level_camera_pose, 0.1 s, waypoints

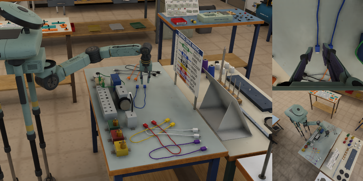R 75 992 1930, 0 99 12, -100 0 -1, 31. Base. Camera 1060, 1 49 87, 100 -1 0
R519748732500599512400500499031 B500500500

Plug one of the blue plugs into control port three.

R519759735
